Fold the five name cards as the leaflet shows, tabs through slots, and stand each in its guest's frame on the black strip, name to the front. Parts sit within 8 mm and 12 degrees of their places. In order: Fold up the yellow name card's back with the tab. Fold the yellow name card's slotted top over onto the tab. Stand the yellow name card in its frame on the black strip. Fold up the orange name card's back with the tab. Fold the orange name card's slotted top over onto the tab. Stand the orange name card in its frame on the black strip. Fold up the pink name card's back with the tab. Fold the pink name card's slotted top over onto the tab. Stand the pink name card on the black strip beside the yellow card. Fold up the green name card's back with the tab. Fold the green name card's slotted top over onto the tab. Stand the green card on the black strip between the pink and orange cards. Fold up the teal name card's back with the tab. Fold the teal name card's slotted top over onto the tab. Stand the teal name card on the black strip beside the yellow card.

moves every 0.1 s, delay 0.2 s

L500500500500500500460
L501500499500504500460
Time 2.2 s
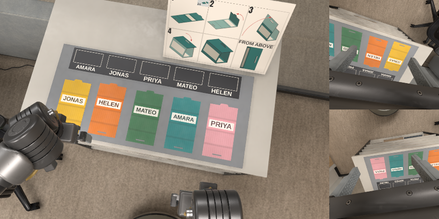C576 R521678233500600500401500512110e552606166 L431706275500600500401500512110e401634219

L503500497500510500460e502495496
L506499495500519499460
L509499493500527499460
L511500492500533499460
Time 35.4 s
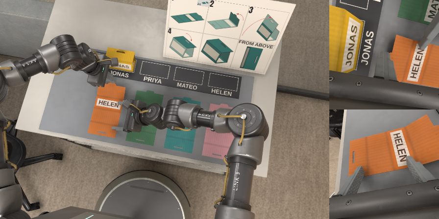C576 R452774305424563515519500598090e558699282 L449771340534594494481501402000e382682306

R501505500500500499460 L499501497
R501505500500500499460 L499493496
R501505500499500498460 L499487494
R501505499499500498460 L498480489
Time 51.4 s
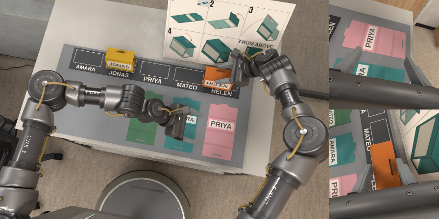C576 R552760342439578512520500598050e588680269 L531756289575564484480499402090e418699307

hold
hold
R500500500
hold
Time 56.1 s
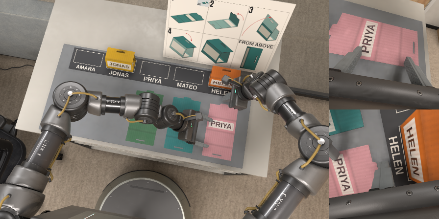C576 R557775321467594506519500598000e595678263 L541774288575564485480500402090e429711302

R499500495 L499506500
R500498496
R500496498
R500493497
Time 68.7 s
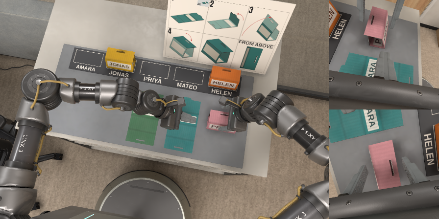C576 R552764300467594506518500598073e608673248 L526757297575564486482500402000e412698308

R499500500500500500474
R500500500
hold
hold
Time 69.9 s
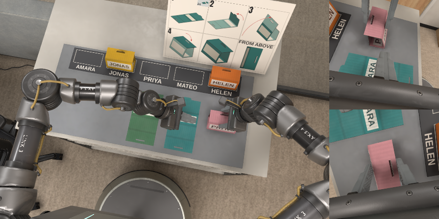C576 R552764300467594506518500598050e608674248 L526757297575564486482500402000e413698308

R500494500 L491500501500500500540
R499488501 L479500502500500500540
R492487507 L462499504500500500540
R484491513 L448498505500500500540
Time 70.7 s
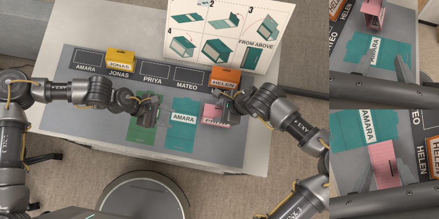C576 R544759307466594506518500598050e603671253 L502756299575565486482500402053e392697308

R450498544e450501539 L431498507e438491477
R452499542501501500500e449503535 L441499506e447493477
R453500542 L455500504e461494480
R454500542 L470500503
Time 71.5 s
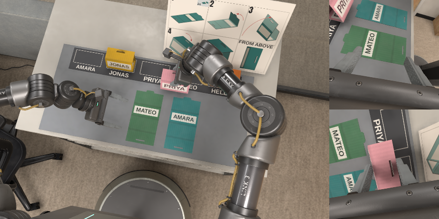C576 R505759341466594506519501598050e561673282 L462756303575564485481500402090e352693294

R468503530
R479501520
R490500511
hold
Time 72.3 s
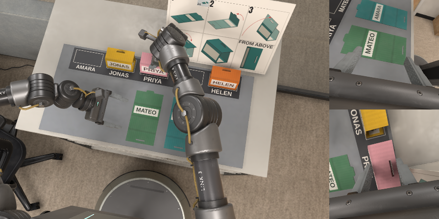C576 R487760357466594506519500598050e521684286 L462756303575564485481500402090e352693294

R500504500
R500506500
R500507499
R500505499500500500519
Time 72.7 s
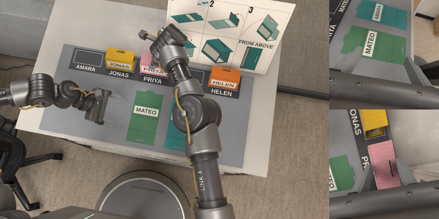C576 R487761357466594507519500598050e521685286 L462756303575564485481500402090e353693294

hold
R500500500
R500500500
hold
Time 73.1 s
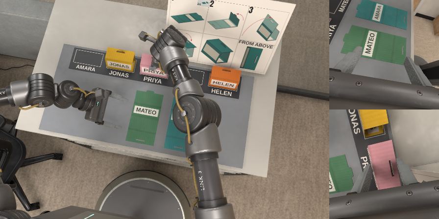C576 R487763357466594507519500598059e521686286 L462756303575564485481500402090e352693294

hold
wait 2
R500490500
R500480499
R501475493 L499502500501500500500
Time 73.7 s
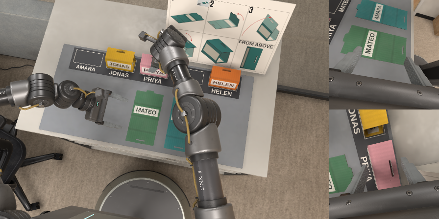C576 R487763357466594507519500598069e521686286 L462756303575564485481500402090e352693294

R501479483500500500460 L500504499
R503491471499500500460 L500508499
R503503462499500500460 L501511500
R503512453500500500460 L500513500
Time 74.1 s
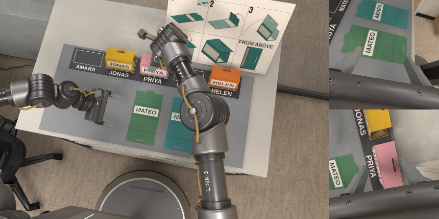C576 R487755354466594507519500598069e528678287 L461757303575564486481500402090e352693293

R502515449500500500460 L500512500
R502515455500500501466 L500509500
R501512467 L500507500
R501508482
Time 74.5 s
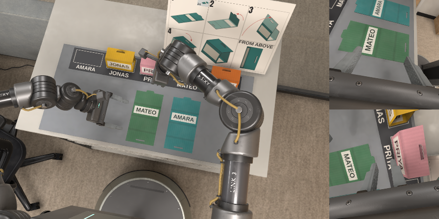C576 R489758336467594507519499598019e550676285 L462761303575564485481500402090e353696294

hold
hold
hold
L500500499
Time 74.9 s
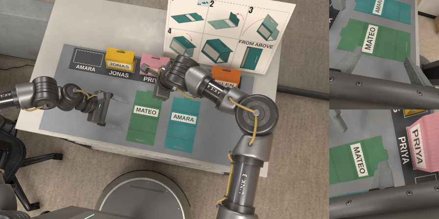C576 R489762328466594507519499598000e558678283 L462763303575565485481500402090e353697294

R498505504 L503504499
R493514511 L509511498
R489523517 L514518497
R487529519 L516522497
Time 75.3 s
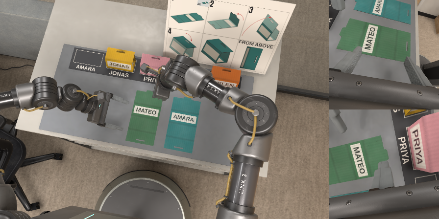C576 R489762328466594507519500598000e557678284 L462764303575565486481500402090e354697294

R490527515500500499500 L512521498
R495520507 L506516498
R499511501 L501511499
R500506498 L500508499
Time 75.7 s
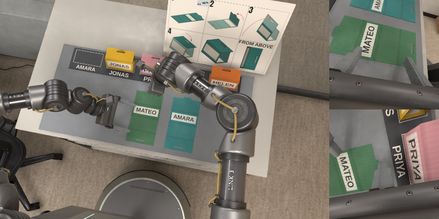C576 R484773335466594506519501598000e547685286 L468772302575565485480500402090e359703296

R500503497 L500506500
R500502495
R499500495
R499498497
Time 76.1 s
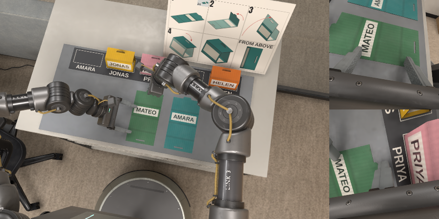C576 R484776335467594507519500598000e545688286 L468774302576564485481501402090e360705296

R499494498 L499506499
R499490497 L499506499500500501500
R498485494
R498482491
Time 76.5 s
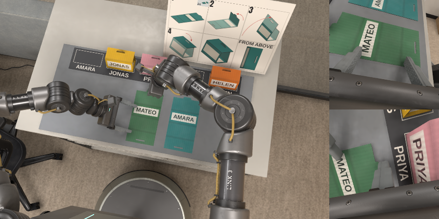C576 R484775334467594507519499598000e547687286 L468774302576563485481501402090e360706296

R498489494
R500505502
R501516507
R501518507
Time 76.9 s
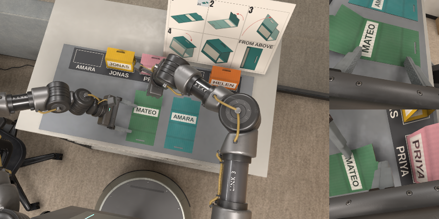C576 R484769332467594508519499598000e549683286 L468774302576563485481501402090e360706296

R500512503
R499505498
R499497496 L499506499500500502460
R499490496 L499506499500500502460
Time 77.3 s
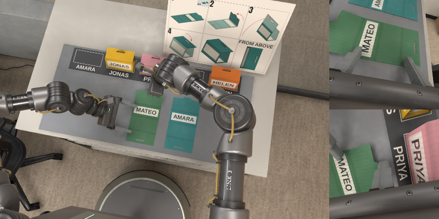C576 R484775334467594507519500598000e546687286 L468774302576563485481501402090e360706296

R498483492 L499506499500500502460
R497478487
R496478480 L498506499500499501460
R495484474 L498506504500499501460
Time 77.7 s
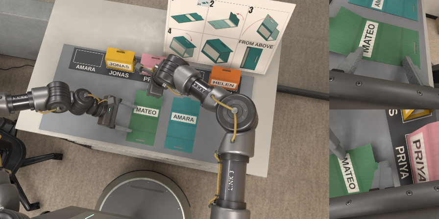C576 R483771332467594507519499598000e548684286 L468774302576563485481500402077e360706296

R494492470 L499506500500500501460
R493499468 L499506499500500502465
R494505469
R494511472
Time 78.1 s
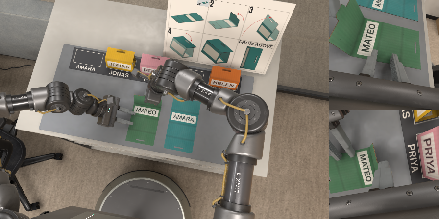C576 R482764323467594507519499598000e553680285 L468774302576563485481501402021e359706296

R495517477
R496520483
R498520488
R499516494
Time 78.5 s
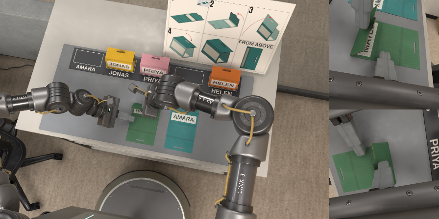C576 R479768311467594507519499598000e556683284 L468774302576563486481501402000e359706296

R500507498
R500495501
R501482504
R501472508
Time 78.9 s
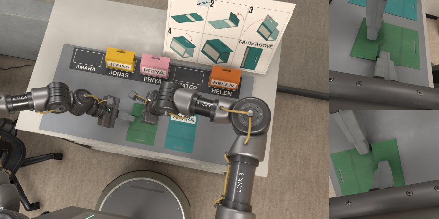C576 R479774308467594507519500598000e556687284 L468774302576563486481501402000e359706296

R500469502 L499503500
R497472487 L500497502
R494483470 L500493505
R492495459 L501491509
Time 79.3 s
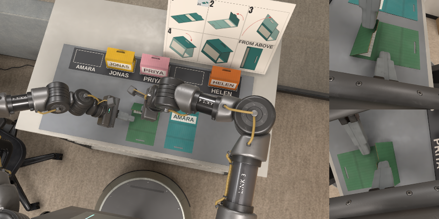C576 R479764309467594507519500598000e557680284 L468774302576563486481501402000e359706296

R490505452 L501493512
R489510448 L501496516
R490511453 L501498516e507493505
R493509463 L500498513
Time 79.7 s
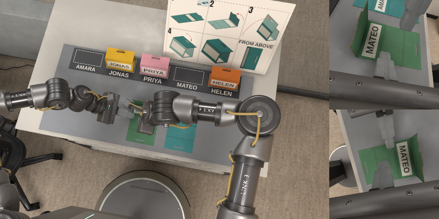C576 R476760294467594507519499598000e558679283 L468771305575564486481500402000e360704296

R496506478 L500499508
R498503489
hold
hold
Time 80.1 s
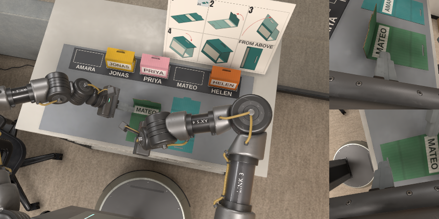C576 R473764279467594507519499598000e554682284 L468771310575564485481500402000e362701298

hold
R499507497 L502502500
R499514494 L503504501
R498520493 L504507502
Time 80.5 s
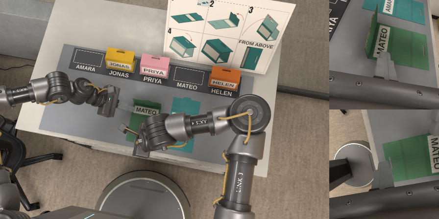C576 R473764278467594507519500598000e554682285 L468771311575564485481500402000e362701298

R499522493 L504509502
R499520495 L502509500
R500515498 L501508500
R500508501 L500506500
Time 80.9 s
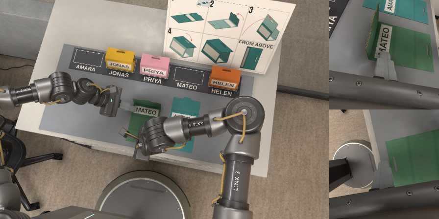C576 R472773276467594507519500598000e552688285 L470774311575564485481500402000e364703299

R500505502
R501502504
R501500506
R501499506
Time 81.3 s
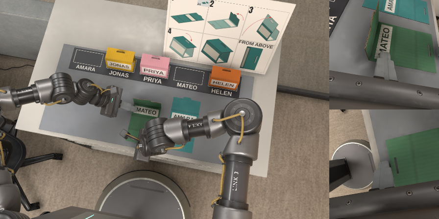C576 R472776276467594507519500598000e552692285 L470774311576563486481501402000e364704298

R501496503e502493501
R501492503e501488501
R501488504
R501483506
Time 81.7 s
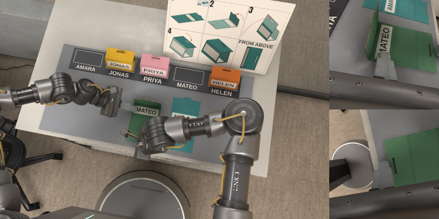C576 R473775277467594506519500598000e553692285 L470774311576563486481501402000e364704298

R501478508
R502475512
R502477512
R500499502
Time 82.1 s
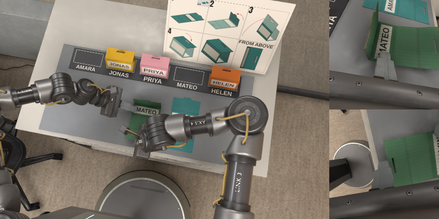C576 R473767278467594506519500598000e554685285 L470774311576563486481501402000e364704298

R497522490
R497533488
R498528494
R500516500
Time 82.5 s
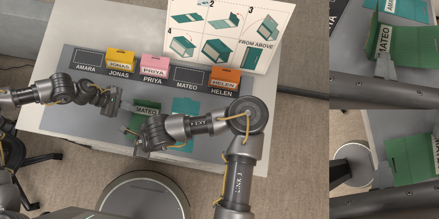C576 R473769277467594507519500598000e553685285 L470774311576563486481501402000e364704298

R501503504
R502488506
R502477509
R503470515
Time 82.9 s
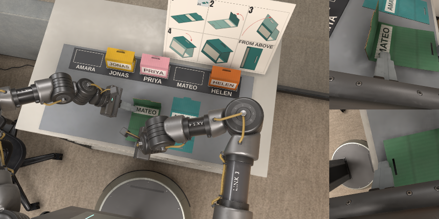C576 R473774277467594506519500598000e553691285 L470774311576563486481501402000e364704298

R505467521
R506469527
R507472533
R508478538e508482496
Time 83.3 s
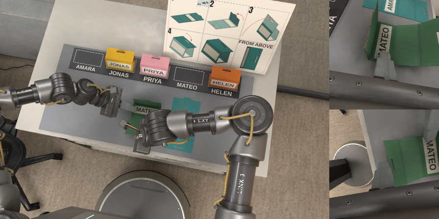C576 R474762283467594506519500598000e555682284 L470774311576563486481501402000e364704298

R509484542e507484496
R509491542
R508496540
R507500537
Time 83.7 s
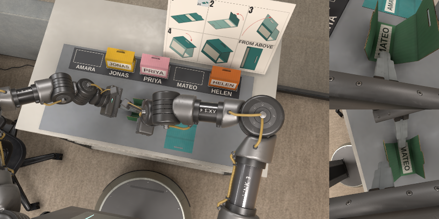C576 R477754298467594506519500598000e558674283 L470774311576563486481501402000e364704298

R507503534
R506507530
R505509525
R503507516
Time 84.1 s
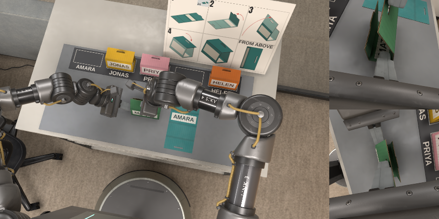C576 R480754312467594506519500598000e557674283 L470774311576563486481501402000e364704298

hold
hold
hold
R501503504
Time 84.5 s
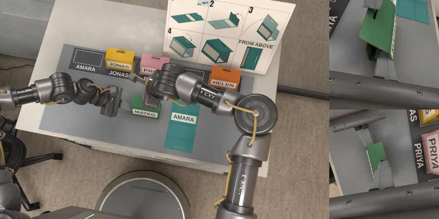C576 R481756318467594506519500598000e556675284 L470774312576563486481501402000e364704298

R502507508
R503511510
R502511509 L499506499501499501500
R501508504 L499506498504495501500
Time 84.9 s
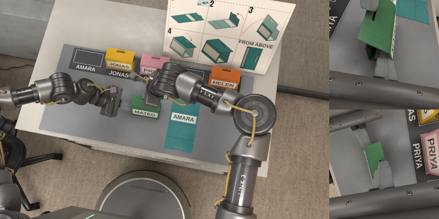C576 R481758320467594507519500598000e555676284 L470774312576563486481501402000e364704298

R500505500 L499506498507491500500
R500505499 L498506498505493500500
R500506500
R500507501
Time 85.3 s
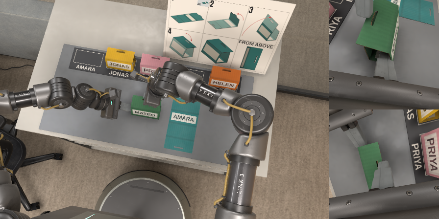C576 R481761321467594507519500598000e555678284 L470774311578563496489508401000e362706297

R500508501
hold
R500503500 L499506499499501502500
R500494500 L500506499495505503500
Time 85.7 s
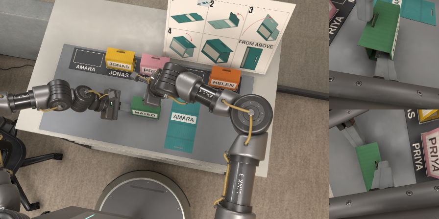C576 R481762321467594507519500598000e554680284 L470774311578563497490508401000e360706296

R500486500 L499506499492510503500
R500486501 L499506499493508503500
hold
hold
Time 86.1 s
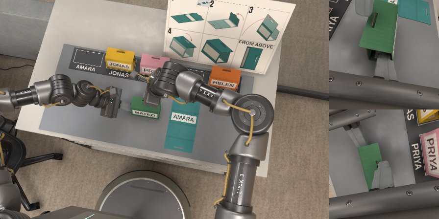C576 R481759321467594507519500598000e555678284 L470774311576563487481502402000e363705298

L498506500
hold
hold
hold
R501501501
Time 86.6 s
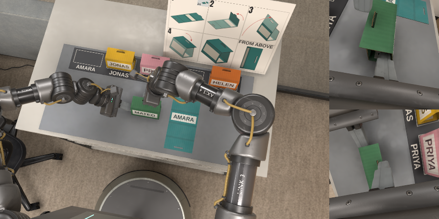C576 R481758321467594507519500598000e555677284 L470774311576563485480500402000e364704298

hold
hold
R500500501
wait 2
R499500499500500501540 L497501500
R498500496500500501540 L494495500500499501500
R497499492499500500540 L486487503
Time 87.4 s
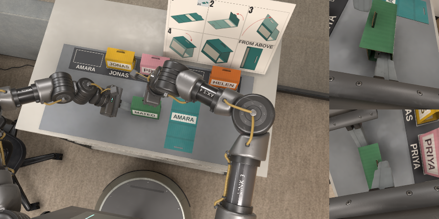C576 R482758321467594507519500598000e555677284 L470774311576563485480500402000e364704299

R496498489500500500540 L477479505
R495498487500500500540 L474477502
R496499488500500500532 L475477500
R498500490 L479477497
